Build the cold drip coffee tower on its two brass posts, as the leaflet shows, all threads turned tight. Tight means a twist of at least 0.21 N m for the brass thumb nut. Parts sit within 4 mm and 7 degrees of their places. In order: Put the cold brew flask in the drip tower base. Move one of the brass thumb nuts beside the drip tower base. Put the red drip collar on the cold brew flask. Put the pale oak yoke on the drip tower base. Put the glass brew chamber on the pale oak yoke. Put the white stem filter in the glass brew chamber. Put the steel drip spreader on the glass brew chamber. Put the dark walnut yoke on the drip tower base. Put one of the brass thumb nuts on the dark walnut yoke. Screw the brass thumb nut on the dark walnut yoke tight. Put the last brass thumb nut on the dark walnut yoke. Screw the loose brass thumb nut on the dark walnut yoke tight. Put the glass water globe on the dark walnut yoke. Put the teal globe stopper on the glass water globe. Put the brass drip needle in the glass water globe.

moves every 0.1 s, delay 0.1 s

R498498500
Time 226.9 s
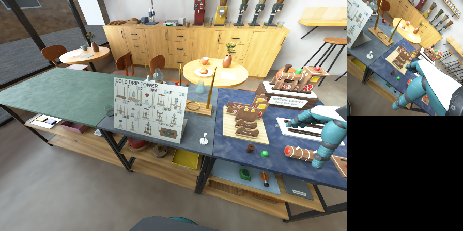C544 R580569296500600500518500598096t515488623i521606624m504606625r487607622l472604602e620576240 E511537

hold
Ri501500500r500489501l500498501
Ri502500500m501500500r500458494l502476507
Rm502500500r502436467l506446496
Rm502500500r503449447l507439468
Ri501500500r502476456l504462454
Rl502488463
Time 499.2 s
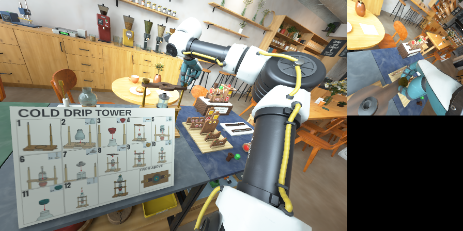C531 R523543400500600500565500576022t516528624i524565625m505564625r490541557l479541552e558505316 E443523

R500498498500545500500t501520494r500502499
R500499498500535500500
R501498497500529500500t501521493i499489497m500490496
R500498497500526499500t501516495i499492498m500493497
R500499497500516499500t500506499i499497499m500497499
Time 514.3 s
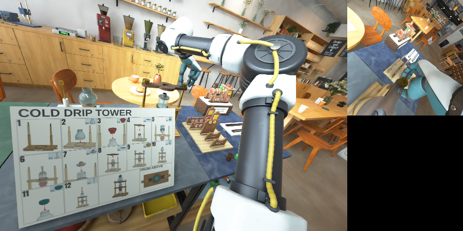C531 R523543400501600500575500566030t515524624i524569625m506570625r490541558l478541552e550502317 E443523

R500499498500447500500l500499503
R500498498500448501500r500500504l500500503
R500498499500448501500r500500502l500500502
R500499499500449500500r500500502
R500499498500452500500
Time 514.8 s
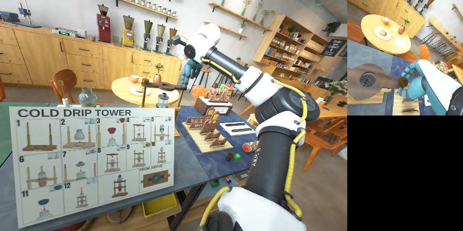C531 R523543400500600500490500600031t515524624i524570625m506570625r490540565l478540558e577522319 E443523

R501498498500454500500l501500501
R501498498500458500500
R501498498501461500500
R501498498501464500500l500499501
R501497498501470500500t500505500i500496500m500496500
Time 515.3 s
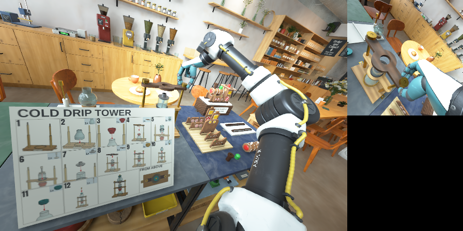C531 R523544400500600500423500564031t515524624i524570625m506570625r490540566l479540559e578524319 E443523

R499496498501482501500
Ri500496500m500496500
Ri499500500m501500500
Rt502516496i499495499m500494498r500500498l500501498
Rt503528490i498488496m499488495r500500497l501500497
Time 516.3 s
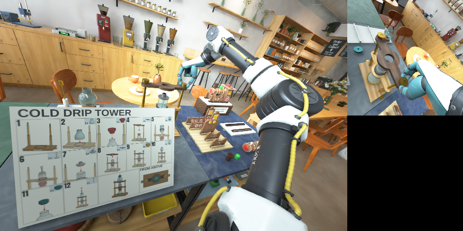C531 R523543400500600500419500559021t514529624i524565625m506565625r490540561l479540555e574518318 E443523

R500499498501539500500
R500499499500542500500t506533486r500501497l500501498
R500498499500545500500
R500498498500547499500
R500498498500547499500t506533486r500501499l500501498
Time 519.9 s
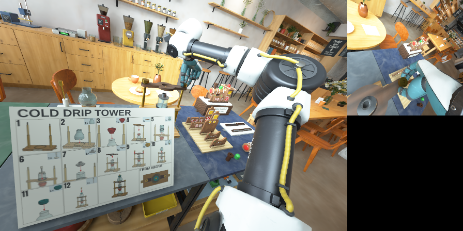C531 R523543400501600501555499584025t515526625i524565626m506565626r490540566l479539559e562507316 E443523

Rt502520494i498490497m500492496r500501498l500501498
Rt504531488i497483494m499485493r500500497l501500497
Rt504533486i497481493m499482492l501501497
Ri497480493m499481492r500500497l501501498
R500498499500508501500m500482492r500500497l500500498
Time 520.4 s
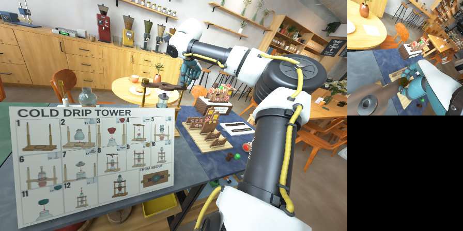C531 R523543400501600501554499584022t515529624i523565626m506565625r490540563l479539556e563507316 E443523

R499498499500522501500l500500498
R499498499500533500500t504533486r500500497l500500498
R499498499500537500500
R500498499500537500500t509533487i497483494r500501497l500501498
R501498498500537500500
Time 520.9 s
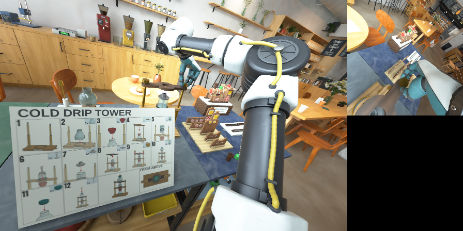C531 R523543401501600501582499557020t508529623i524563625m507566625r490540559l479540553e549502317 E443523

R501498498500535500500t516532487m498480491r500501498l500501498
R500498497500531500500
R500497497500527500500t522531488i498488495r500501499l500501499
R500498496500521500500
Rt526531488i497490496r499501499
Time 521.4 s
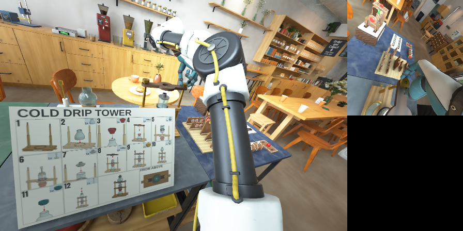C531 R523543402501600500600499505018t501530622i524559624m508567625r490541557l478541551e525508322 E443523

Rt516530488i497492497r499501499
R500497492499502501500t494520492i498490497m497481493
R496497493t492509496
Rt492508497r500501500
Rt492505498m499485494
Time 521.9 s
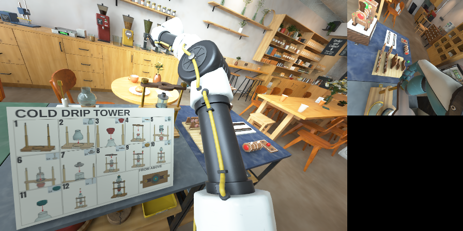C531 R523543402500600500600500496000t526550618i523557624m507563625r490542556l478542551e520512324 E443523

R496497492500500500500t494502500i498492497m499487495l500500501
Rt492491503i499500499m500495497r500499504
Rt490478506i500509501m499504500r500497508l501498504
Rt490474507i501512501m500507500r500498505l501497507
R496498493500495500500t488469507m499506500
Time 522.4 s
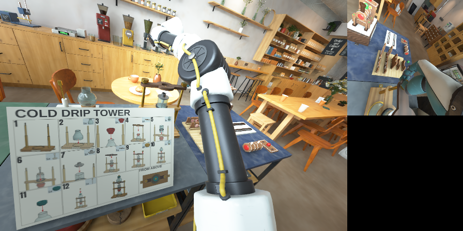C531 R523543402500600500600500496000t526550617i523560624m507565625r490541560l478541552e520511323 E443523

R497499493499485500500t486464507m500504500r500500502
R497500493499478500500t481461506m500501500l500500502
R500500496500476500500t485478501
R503499498500470501500t498502500r500500502
R503500499500461501500t504511500
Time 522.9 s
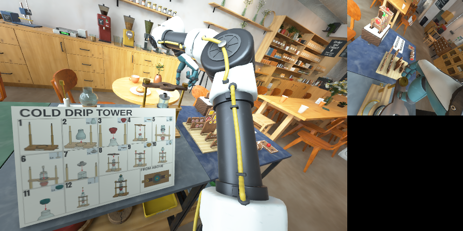C531 R523543401501600500597499522045t510511624i524570625m506571626r490540564l478539559e533504320 E443523

R502499497500454501500t506513500
R500498496500453500500t503504500i500498500m500498500r500500501
R499498496501465500500t501512500i500495500m500489500
R499498497501483500500t501512500i500495500m500495500
Ri500495500m500494500
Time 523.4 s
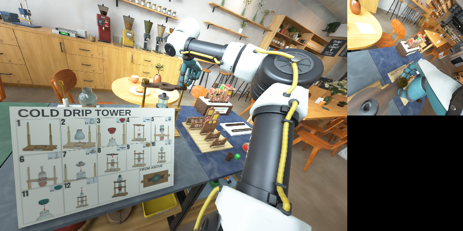C531 R523543400501600500558499581030t514523625i524568626m506567626r490540566l478539559e561506316 E443523

Rt501507498i499496499m500495498
Rt502519493i498489497m499488495r500500497l501500498
R500499498500500501500t504531487i498483494m499482491
Rt505534485i498482493m499481491r500500497l501501497
R500498498i498481493m499481491r500500497l501501497
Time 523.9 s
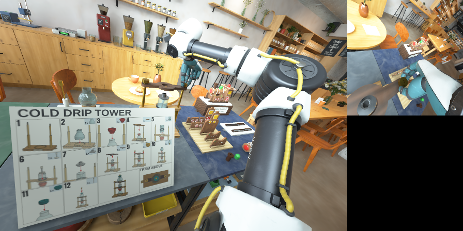C531 R523543400501600501554499584022t514529624i524566626m506565626r490540564l479539558e563508316 E443523

R500498498500509500500t505534486
R499498498500523500500m500482492r500500497l500500498
R499498499500533500500m501484493r500500497l500500498
R499498500500536500500
R499498500500537500500t510533486r500501497l500501498
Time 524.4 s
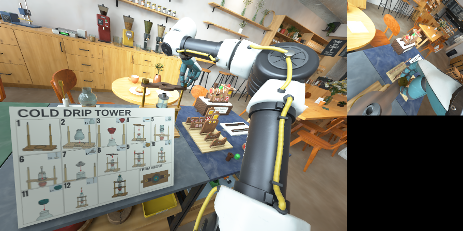C531 R523543400500600500575500566019t510530624i526564625m506563625r490540560l479540554e553503316 E443523

R499498499500537500500t514532487i496485495l500501498
R500497499500534500500t517531488
R500498498500530500500t518529489i496488496r500501499l500501499
R500498497500527500500t520528489i496489496r500501499l500501499
R500498497500519500500t522527490
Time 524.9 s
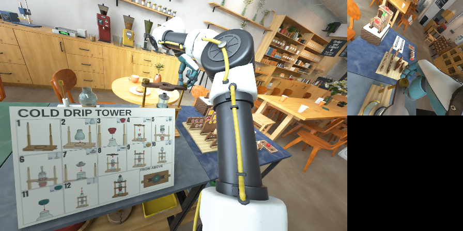C531 R523543401501600500599499513019t504531623i525561625m507566626r490541557l478541552e529505321 E443523

R499498499501509500500t522526491m499483493r500501499
Rt523525491m499484493
hold
Rt515523492i497489496m498485493
Rt510510498i498495498m499493497
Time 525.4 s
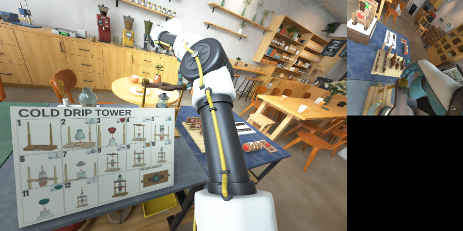C531 R523543401501600500600499497019t505531623i525563625m507565626r490543556l478542551e521510324 E443523

Rt500499500i500501500m501500500
Rt501497500i500502500m501502500
Rt501495500i500504500m501503500
Rt505489501i500510500m500508499r500499502l500499501
Rt507491501i500511500m499507498r500498506l501498505
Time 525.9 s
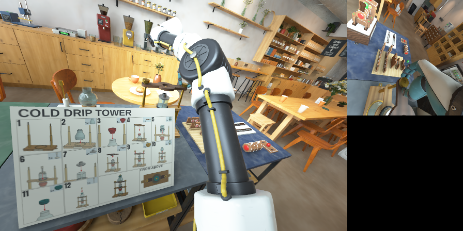C531 R523543401501600500600499496027t504527623i525567625m507570627r490543556l478542551e521511324 E443523

Rt508494501i499505500r500500505l500498504
Rt506499501m499501500r500499503l501498504
Rm500499500r500500502l501498503
Rt502501500m500498500l501499503
Rr500500502
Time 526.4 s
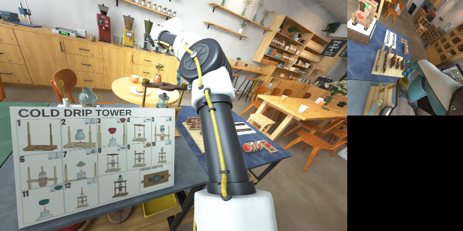C531 R523543401501600500600499496040t514520624i524574625m506575625r490541562l479538557e521511324 E443523

Rr500500502
Rt501500500l500500501
Rr500500502
Rl500501501
hold
R501498497
R501497497r500499501
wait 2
R501498497500490500500
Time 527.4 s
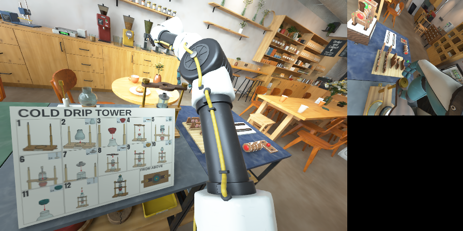C531 R523543401501600500600499496039t515520624i524574625m506574625r491540566l479539559e521511324 E443523

R501497497500480500500
R502496497500474501500
R501497497500469500500
R500497498500464500500
R500491498500473500500
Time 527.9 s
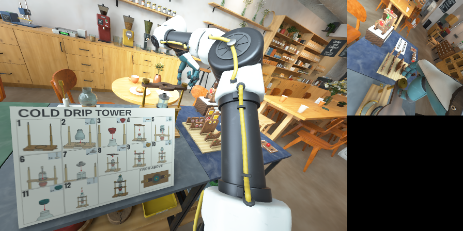C531 R523542401501600500595499531039t515520624i524574625m506574625r491540566l479539559e536502319 E443523

R500484498t500495500i500504500m500504500
R498479500501496500500t500485500i500515500m500515500
R496478503501495501500
R495480508500491501500
R492482514500487500500t500496500
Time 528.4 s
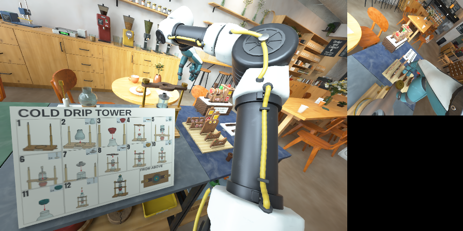C531 R522535402501600500583499556062t515509624i524586625m507586625r491540566l479539559e542500316 E443523

R489485517500486500500
R489486516501487500500
R493489509501492500500
hold
hold
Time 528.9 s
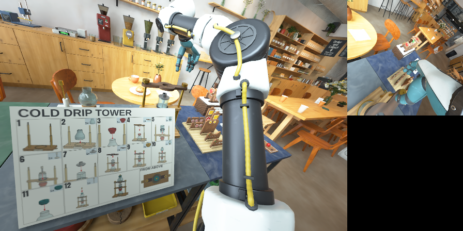C531 R518528409501600500570500572069t515505624i524589625m506589625r491540566l479539559e533500317 E443523

hold
hold
R500499498500499500500
B501501501
B506505504
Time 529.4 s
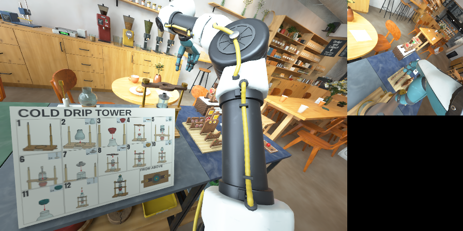C531 R518528410500600500569499572069t515505624i524589625m506589625r491540566l479539559e533500317 E443523

B514511508
B522518512
B529524517
B536529521
B540533523
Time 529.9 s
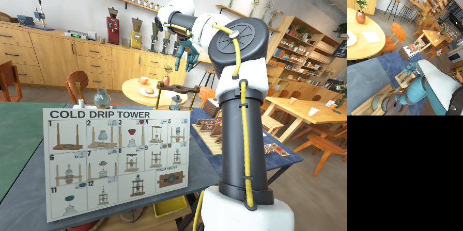C531 R517528409500600500569500572069t515505624i524589625m506589625r491540566l479539559e535500317 E443523

B543536525
B544537526
B545537527
B542535525
B540533523
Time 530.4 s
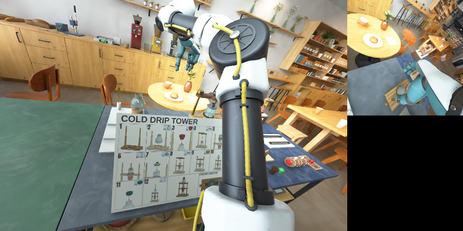C531 R518528409501600500569499572069t515505624i524589625m506589625r491540566l479539559e537500317 E443523

B534528520
B528523517
B520516512
B513510508
hold
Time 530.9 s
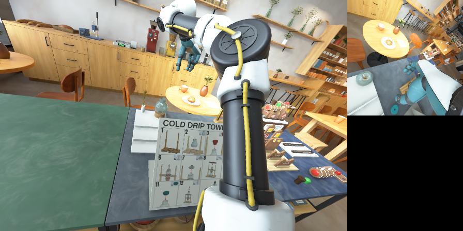C531 R518528410501600500569499572069t515505624i524589625m506589625r491540566l479539559e536500317 E443523

hold
hold
hold
hold
hold
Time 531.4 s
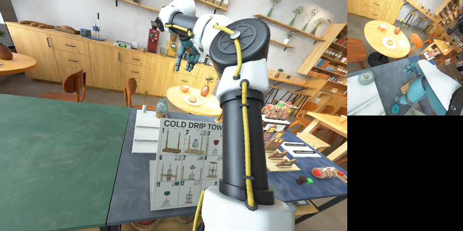C531 R518528410500600500569500572069t515505624i524589625m506589625r491540566l479539559e533500317 E443523

hold
hold
R499505502500497500500
R495514507500493500500
R492524512500488500500
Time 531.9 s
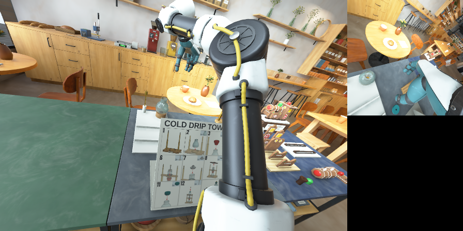C531 R517530411501600500567500574069t515505624i524589625m506589625r491540566l479539559e533501317 E443523

R491529516500485500500
R490532519500484501500
R488533521501483501500
R487534522501482500500
R487534522501482500500
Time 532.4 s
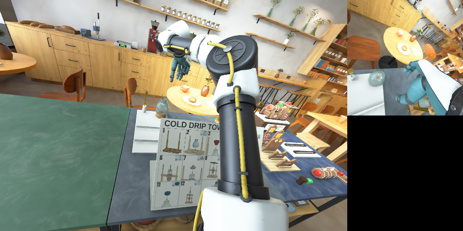C531 R511547421500600500544500590069t515505624i524589625m506589625r491540566l479539559e535506322 E443523

R488534522500483501500
R488533522500483501500
R488532520501483500500
R489531517501484500500
R493526511501487501500
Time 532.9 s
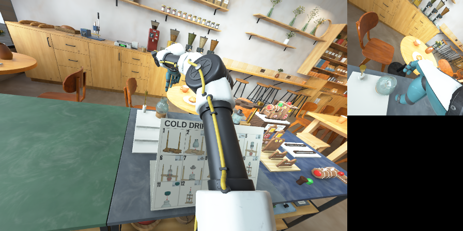C531 R505565433501600500514500599069t515505624i524589625m506589625r491540566l479539559e527517329 E443523

R496520506501490501500
R500510500
R501503497501498500500
hold
hold
